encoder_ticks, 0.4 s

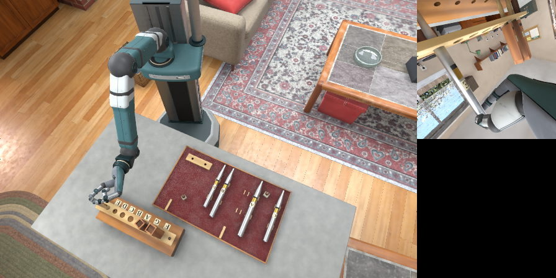R joints 6 57 92 -77 -103, 794 -116 259, 65 -66 38, 71 71 2, 4, tips 14 33 124, 15 60 126, 7 45 66. Torso joints 700. Base. Camera 975 362 1154, -44 -8 -89, -8 100 -5
2119,2693,3099,1168,875,4,14,33,124,15,60,126,7,45,66,700,0,0,2048

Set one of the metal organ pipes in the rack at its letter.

2119,2705,3093,1163,875,0,15,38,123,16,55,125,7,45,66,700,0,0,2048
